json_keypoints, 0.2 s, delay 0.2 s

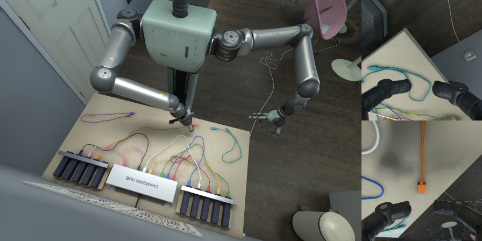R 296 162 61, -26 33 -91, -86 -51 6, 25, tips 0 -22 129, 23 103 129, 0 21 131, -23 103 129. L 257 570 136, 19 -14 -97, 63 78 1, 25, tips 0 22 129, 23 -103 129, 0 -20 131, -23 -100 131. Base. Camera 764 182 966, -46 -8 -89, -26 96 5
{"right": {"points": [327.0, 123.1, 170.0, 315.2, 173.9, 59.6, 276.6, 150.8, 62.3], "thumb": [0.0, -22.1, 129.2], "index": [23.0, 102.6, 129.0], "middle": [0.0, 20.7, 131.0], "ring": [-23.0, 102.5, 129.0]}, "left": {"points": [234.3, 587.1, 252.9, 271.4, 587.1, 136.6, 243.5, 552.4, 136.2], "thumb": [0.0, 22.0, 129.0], "index": [23.0, -102.7, 129.0], "middle": [0.0, -20.2, 130.9], "ring": [-23.0, -100.3, 131.2]}, "base": [0.0, 0.0, 0.000]}

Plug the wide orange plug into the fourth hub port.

{"right": {"points": [311.1, 143.2, 148.3, 299.0, 194.2, 38.0, 260.6, 170.8, 40.6], "thumb": [0.0, -22.4, 129.2], "index": [23.0, 102.8, 129.2], "middle": [0.0, 20.4, 131.1], "ring": [-23.0, 102.4, 129.1]}, "left": {"points": [234.2, 586.4, 253.3, 271.5, 586.4, 137.0, 243.3, 551.4, 136.7], "thumb": [0.0, 21.9, 129.1], "index": [23.0, -102.6, 129.1], "middle": [0.0, -20.1, 130.8], "ring": [-23.0, -103.3, 128.4]}, "base": [0.1, 0.0, 0.000]}
